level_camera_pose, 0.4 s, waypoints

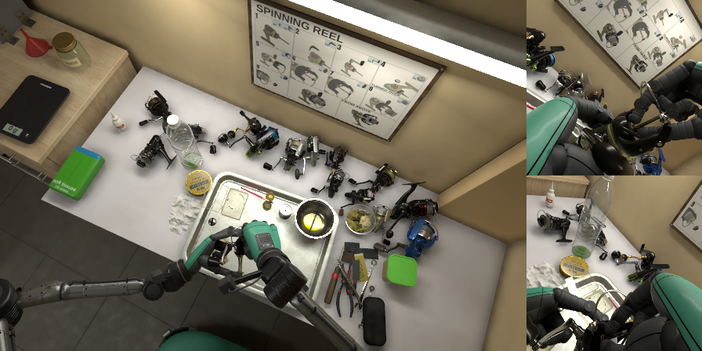R -39 823 145, -25 97 3, -17 -8 98, 0, tips 13 36 124, 16 57 124, 7 45 65, -10 41 59, -21 40 53. L -53 865 124, 99 5 -15, -15 1 -99, 81, tips 14 2 125, 23 -94 125, 5 -95 125, -10 -43 55, -22 -42 51. Base. Camera 1039, 0 93 36, 100 0 0
R490706286475597503483492598000t500500500i500500500m500500500r500500500l500500500 L487716281599505485485501401081t500500500i500500500m500500500r500500500l500500500 B500500500

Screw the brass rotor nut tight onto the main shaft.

R490706287474597505424477561000t500501500l500500501 L487716281599505485485501401067t503457496i500526500m500518498
